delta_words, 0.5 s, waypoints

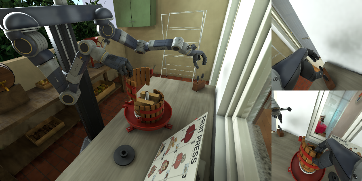R -59 276 608, 39 91 15, 83 -28 -49, 7, tips 15 33 124, 23 56 125, 8 54 126, -10 43 56, -22 41 51. L 428 356 852, 35 93 -12, -88 28 -39, 40, tips 15 -19 124, 24 -74 125, 7 -74 125, -10 -40 66, -21 -40 59. Base. Camera 563, -4 53 85, 100 8 0

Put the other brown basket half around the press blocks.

R right 2 down 57 tipnear 1 cw 2 tipright 1 close 7t502522492i498489496m498488493r500500500l501500501 L right 0 open 1t501500500i500500500m500500500r500500500l500500500
